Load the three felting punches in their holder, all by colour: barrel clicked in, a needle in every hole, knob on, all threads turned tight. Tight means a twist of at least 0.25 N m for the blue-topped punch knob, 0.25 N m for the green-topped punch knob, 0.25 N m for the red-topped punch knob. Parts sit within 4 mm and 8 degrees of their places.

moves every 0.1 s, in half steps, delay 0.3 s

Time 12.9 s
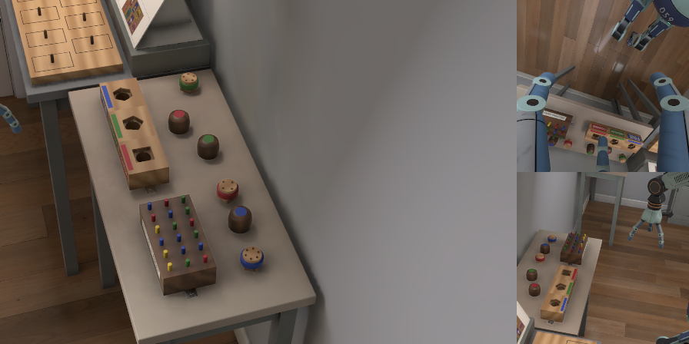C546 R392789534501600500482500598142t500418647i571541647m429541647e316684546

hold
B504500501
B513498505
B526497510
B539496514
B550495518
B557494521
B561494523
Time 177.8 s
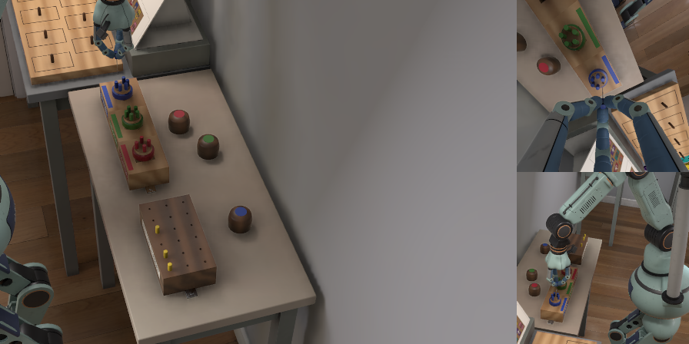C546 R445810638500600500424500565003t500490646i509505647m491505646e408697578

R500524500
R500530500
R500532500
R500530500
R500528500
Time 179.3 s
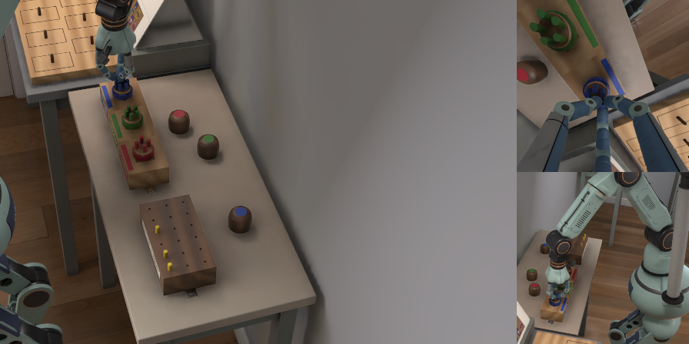C546 R445828638500600500424500565003t500490646i509505647m491505646e413703586

Rt500501500i499500500m501500500
Rt500498500i502501500m498501500
Rt500496500i503502500m497502500
Rt500496499i503502499m497502499
hold
Rt500499500i502501500m498501500
Rt500499500
R500494500t500499501
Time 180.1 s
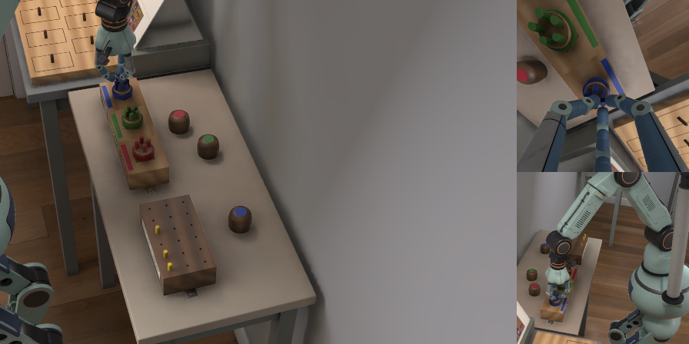C546 R445828638500600500424500565011t500486646i512507647m488507647e413703586

R500480500
R500472500
R500472500
R500478500
R500490500
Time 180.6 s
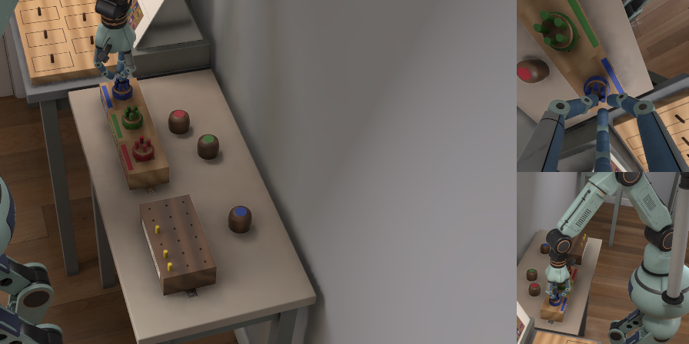C546 R445825638500600500424500565014t500484647i513508647m487507646e412702585

hold
hold
R522500486500494500500t500488500i511506500m490506500
R547502471500486500500t500477500i521512500m479512500
R569502459500482500500t500475500i522513500m478513500
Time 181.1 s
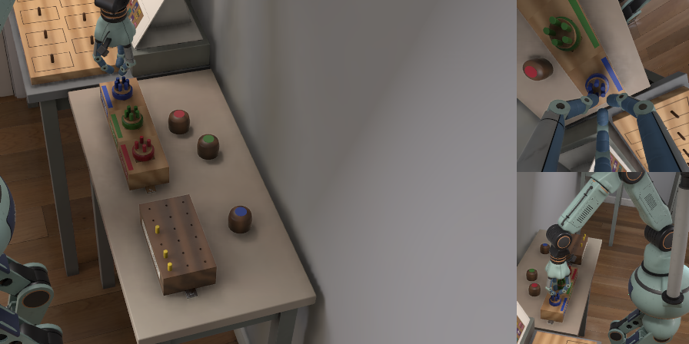C546 R445821638500600500424500565014t500484647i513508647m487507646e411700583

R579504452500480500500
R582504448500480500500
R582504446500482500500
R584502446498482500500
R584502448498482498500
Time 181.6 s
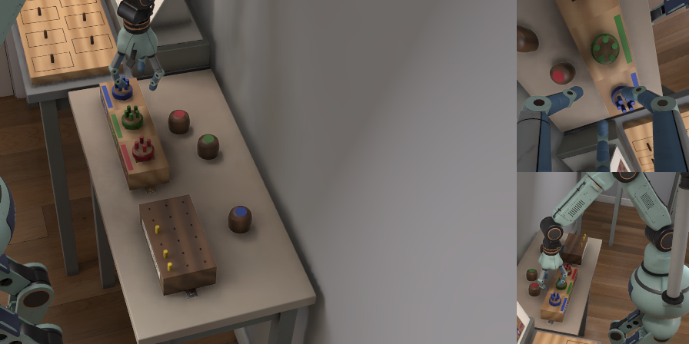C546 R460822628500600501415499553066t500458647i535521647m465520647e417702580

R586504448500480498500
R584504448500482500500
R584504448500482500500
R580508450500482498500
R567532459500482498500
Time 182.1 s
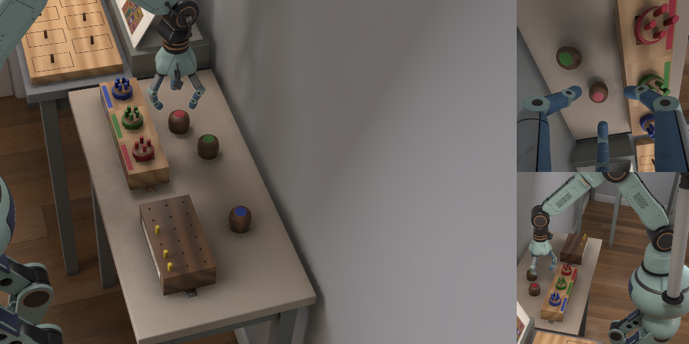C546 R483823613499600500407499537070t500457647i537522647m463521647e427706575

R549556469500480498500
R526562485498480498500
R506552497498482500500
R498530500500490500500
hold
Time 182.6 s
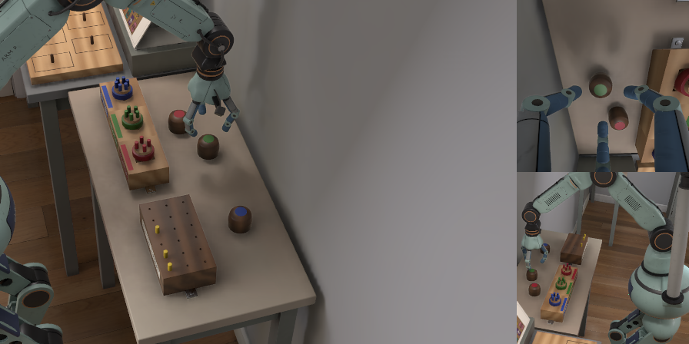C546 R501831602500600500402500520070t500457647i537522647m463521647e438715571

hold
hold
R502506504
R504512504
R504524504
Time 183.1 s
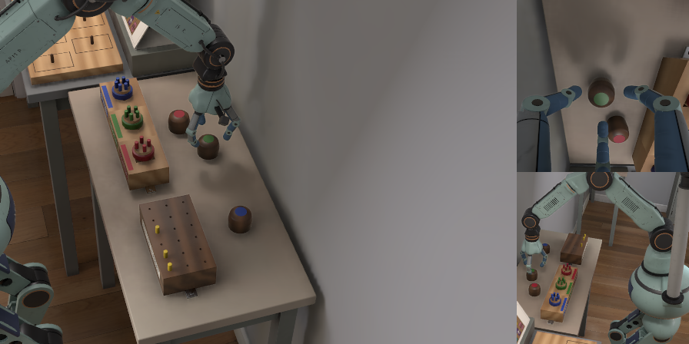C546 R501837602500600500401500514070t500457647i537522647m463521647e441719573

R502532502
R500536500
R500534500
R500524500
R500516500
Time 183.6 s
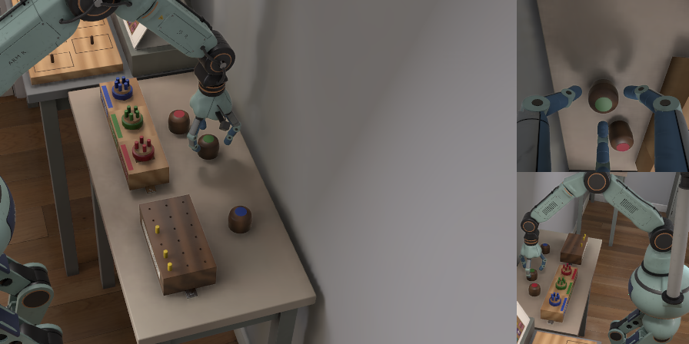C546 R502842602500600500401500514070t500457647i537522647m463521647e443722574

R500508500
hold
hold
Rt500505500i496497500m504498500
hold
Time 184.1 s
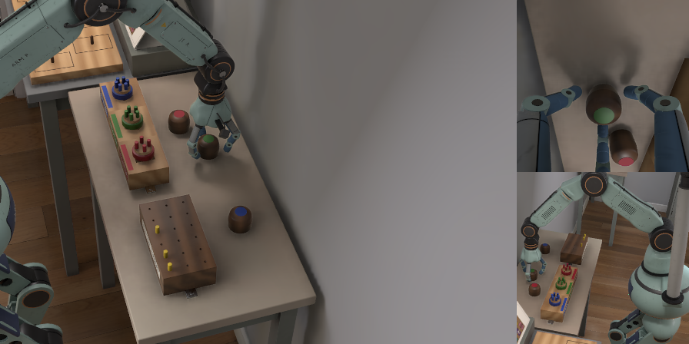C546 R502847602500600500401500514070t500457647i537522647m463521647e445725575

Rt500505500i495497500m504497500
Rt500506500i495497500m504497500
Rt500506500i495498500m504497500
Rt500506500i495497500m504498500
Rt500506500i495497500m504498500
Rt500506500i495497500m504498500
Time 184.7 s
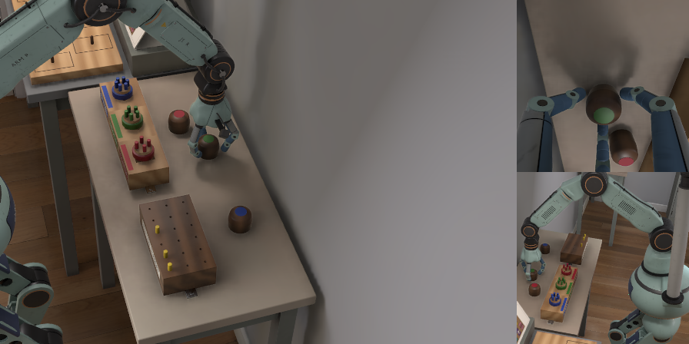C546 R502847602500600500401500514056t500464647i531518647m468518647e445725575

Rt500502499i498499499m502499499
Rt500507497i490494496m509495497
Rt500513494i482489492m517490493
Rt500517493i478487490m521488491
R500498500
R500486500
R500468500500498498500
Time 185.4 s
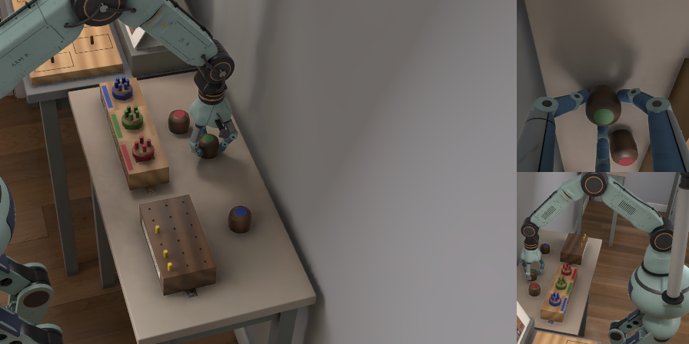C546 R502847602500600500401500514047t500470646i527516646m472516646e445725575

R500440500500492500500t500516495
R498418500500486500500
R490402501500482500500
R474404503500480500500
R439438510500482502500
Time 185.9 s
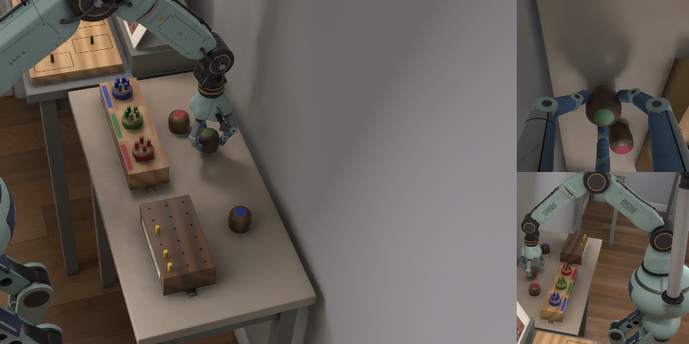C546 R502840602500600500401500511046t500470646i527516646m472516646e443721574

R406474516500482502500
R393494519500482500500
R390498519500480500500
R390500519500480502500
R396502517500482502500
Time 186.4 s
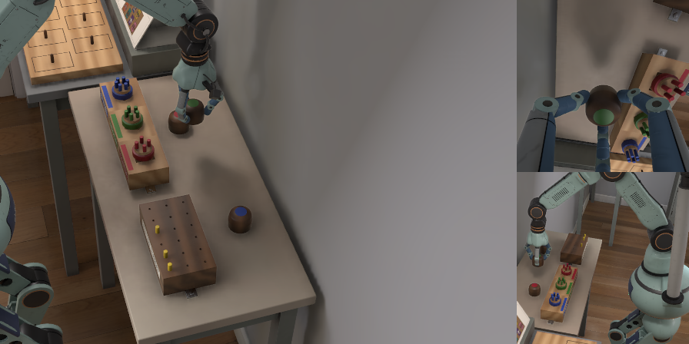C546 R489821605500600500400500494046t500470646i527516646m472516646e429706570

R412502515500482502500
R434500511500484502500
R465500506500490502500
R490500501
hold
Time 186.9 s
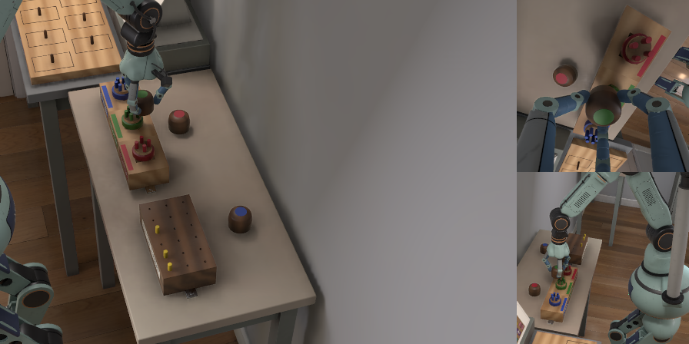C546 R461821610501600500403501476046t500470646i527516646m472516646e415696570

hold
R502506500
R502510498
R502518498
R500524498
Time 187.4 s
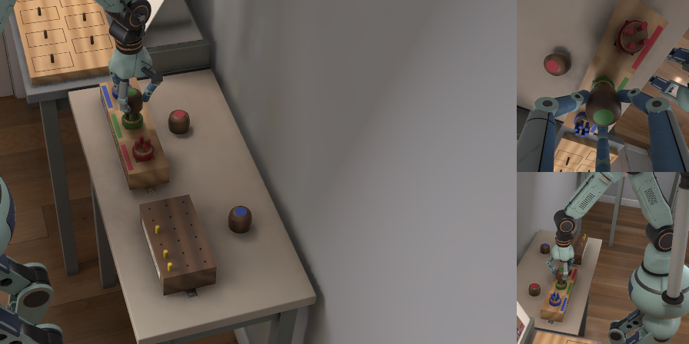C546 R456821610500600500404500472046t500470646i527516646m472516646e413695570

R500524500
R500520500
R500518500
R500516500
R500510500
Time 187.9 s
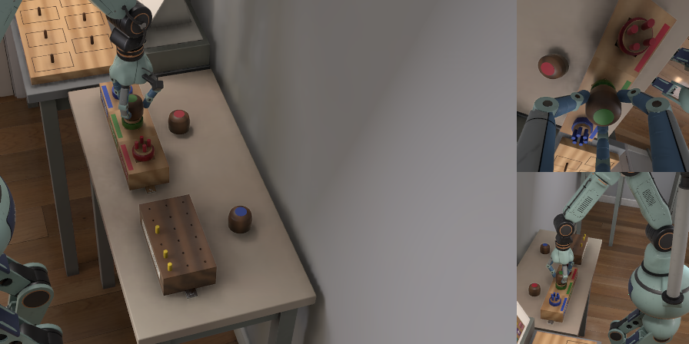C546 R457827610500600500404500472046t500470646i527516646m472516646e416698572

hold
hold
R500506500500544500500
R500506500500588500500
R500506498500604500500
